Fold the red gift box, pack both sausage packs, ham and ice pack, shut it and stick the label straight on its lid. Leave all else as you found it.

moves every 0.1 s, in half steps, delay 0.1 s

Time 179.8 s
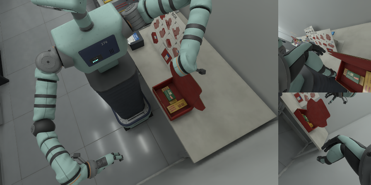C566 R454683247523597493587483547026t513520604i517559606m503559605e372663282 L537665354499600499495499400070t513503605i518420605m503419605e547597395

L599496549501476497500
L597512550503478497500
L594524553503482497500
L588534555501484496500e517536534
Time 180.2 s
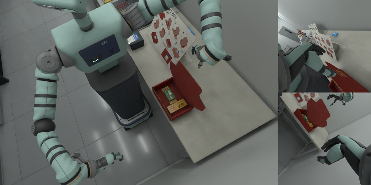C566 R454683247523597493587483547026t513520604i517559606m503559605e372663282 L561667365499600500515500401070t513503605i518420605m503419605e549600409

L583542557501486496500e519542534
L578548561501488496500e517542528
L572554563502488495500e515538522
L568558564502490495500e512536517
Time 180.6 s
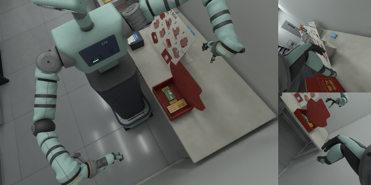C566 R454683247523597493587483547026t513520604i517559606m503559605e372663282 L576676376501600500524500403070t513503605i518420605m503419605e552607415

L563560567501492496500e511538519
L555564569501492496500e509538520
L548566574502492495500
L543566576502494495500
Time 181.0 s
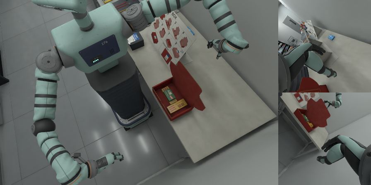C566 R454683247523597493587483547026t513520604i517559606m503559605e372663282 L590690391502600501532500405070t513503605i518420605m503419605e555615420

L535566579501494496500
L528564583501494496500
L519562587501494496500
L511560590501496497500
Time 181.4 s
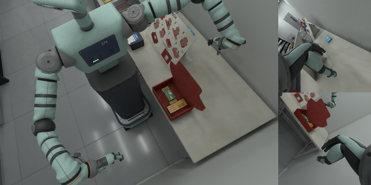C566 R454683248523597493587483547026t513520604i517559606m503559605e372663282 L598707410505600502537500407070t513503605i518420605m503419605e556622425

L503556590501496497500
L496552593501496497500
L488546596499496498500
L481540599499496498500
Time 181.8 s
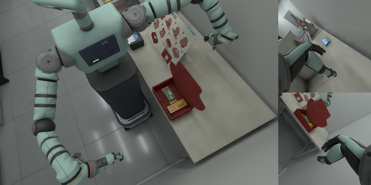C566 R454683248523597493587483547026t513520604i517559606m503559605e372663282 L598718428505600503540500408070t513503605i518420605m503419605e555626429

L474536599
L470532598500496500500
L465528598
L462524599501498497500
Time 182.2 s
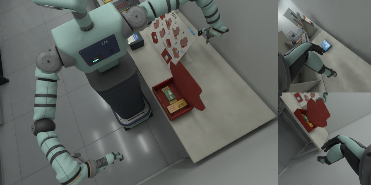C566 R454683248523597493587483547026t513520604i517559606m503559605e372663282 L593727450506600503543500410070t513503605i518420605m503419605e553627436

L459522598501498497500
L457518599500498500500
L455516599500498500500
L456514595500498500500
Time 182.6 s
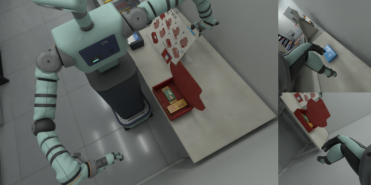C566 R454683248523597493587483547026t513520604i517559606m503559605e372663282 L584733474506600503544500410070t513503605i518420605m503419605e551628443

L462508582500498500500
L470504562500498500500
L481502535
hold
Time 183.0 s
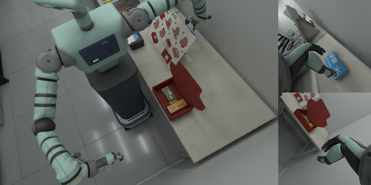C566 R454683248523597493587483547026t513520604i517559606m503559605e372663282 L578735488506600503545500411070t513503605i518420605m503419605e550629445

L498496501
hold
hold
Lt500503500i500495499m500498500
Lt500513497i500485494m500490497
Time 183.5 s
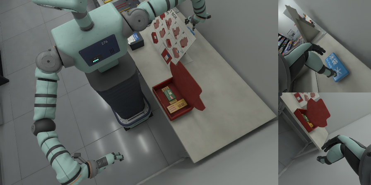C566 R454683247523597493587483547026t513520604i517559606m503559605e372663282 L578735488506600503545500411070t513503605i518420605m503419605e550630445

Lt500522491i500478489m500482493
Lt500523486i500479488m500475487
Lt498516488i500484489m500482490
Lt500508493i500491494m500488492
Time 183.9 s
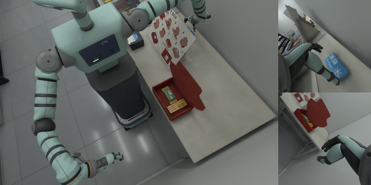C566 R454683248523597493587483547026t513520604i517559606m503559605e372663282 L577735488506600503545500411081t513523597i518399596m503401599e550630445

Lt501503496
hold
L496502501t500498502i500503503m500503503
L496528501t500496504i500506504m500505504e505528496
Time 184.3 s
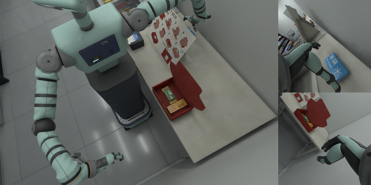C566 R454683248523597493587483547026t513520604i517559606m503559605e372663282 L577735488506600503545500411081t513531589i518390590m503390591e550630445

L494552502t500496504i500505504m500505504e509552495
L495554504t500498501i500503501m500501500
L496542501t500492505i500506504m500502501
L498530501t500499501i500501501m500501501
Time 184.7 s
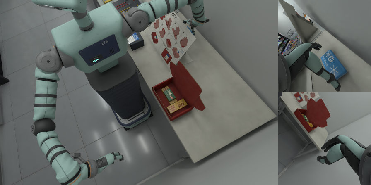C566 R454683248523597493587483547026t513520604i517559606m503559605e372663282 L577746489506600503545500411081t513527593i518396594m503394594e552641443

L498520501t500497502i500503502m500503502
Lt500503499i500498499m500500501
L496500501t500502499
hold
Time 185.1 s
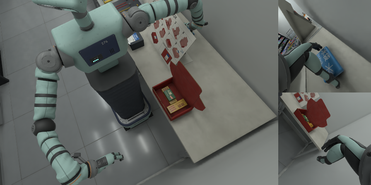C566 R454683248523597493587483547026t513520604i517559606m503559605e372663282 L577750489506600503545500411081t513524595i518397595m503396596e552644443

Lt500501499
hold
hold
L497496499
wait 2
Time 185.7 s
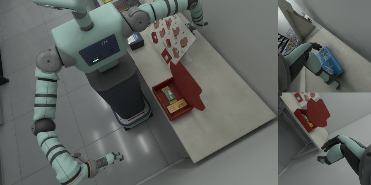C566 R454683248523597493587483547026t513520604i517559606m503559605e372663282 L577750488506600503545500411081t513526594i518396595m503395596e552644443

hold
L497498499t500495503i500506504m500506504
L497500499t500489507i500511508m500512508
L497500499t500489507i500512508m500513508
Lt500492505i500511506m500512505
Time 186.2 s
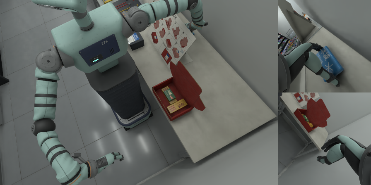C566 R454683248523597493587483547026t513520604i517559606m503559605e372663282 L577750488506600503545500411081t513518599i518403601m503405603e552644443

Lt500500501i500506503m500501500
Lt500500498i500509503m500501499
Lt500492502i499511504m500502500
Lt500487504i499513504m500505501
